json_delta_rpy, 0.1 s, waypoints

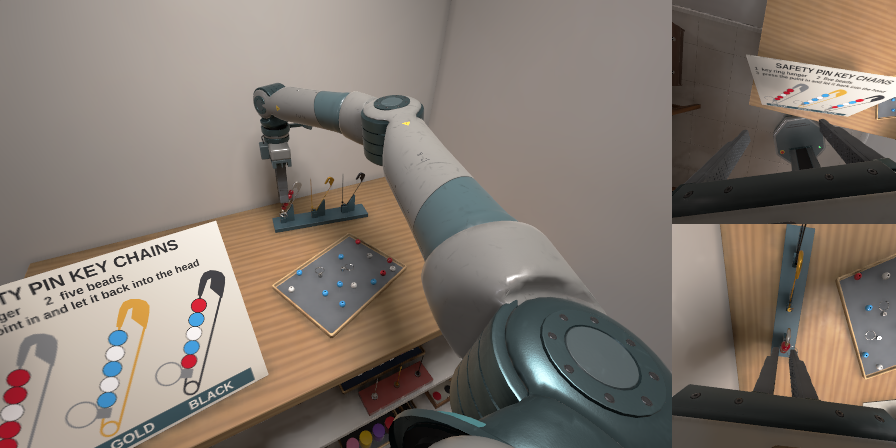R 737 -529 927, 0 0 -100, -85 52 0, 20. L 514 94 1172, 0 0 -100, 0 -100 0, 128. Base. Head -48 37. Camera 115 -66 1402, 54 -59 -60, -74 -67 0

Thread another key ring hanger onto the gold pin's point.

{"right": {"position": {"x": 0.1, "y": 0.3, "z": 9.4}, "rotation": {"roll": -0.2, "pitch": 0.2, "yaw": -0.2}}, "left": {"rotation": {"roll": -0.1, "pitch": -0.1, "yaw": 0.0}}, "base": {"forward": -0.2, "left": -0.1, "turn_left": 0.0}}
